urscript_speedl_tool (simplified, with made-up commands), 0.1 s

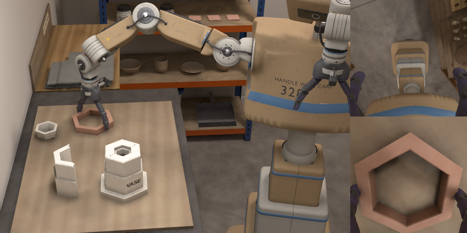R -290 1088 1668, 0 100 0, 74 0 -67, 126, tips 0 -77 145, 0 73 146. L 414 771 1249, 0 100 0, -99 0 17, 126, tips 0 75 146, 0 -74 147. Base. Camera 1122, 1 54 84, 100 -1 0

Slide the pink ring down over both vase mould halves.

right: speedl(in_tool([-0.020, 0.024, -0.092, 0.00, 0.00, 0.00]), a=5)
right: rq_move(15)
right: set_thumb([0.000, 0.000, 0.000])
right: set_index([0.000, 0.000, 0.000])
left: speedl(in_tool([-0.001, 0.003, 0.000, 0.00, 0.00, 0.00]), a=5)
left: rq_move(0)
left: set_thumb([0.000, 0.000, 0.000])
left: set_index([0.000, 0.000, 0.000])
set_base([0.000, 0.000, 0.00])
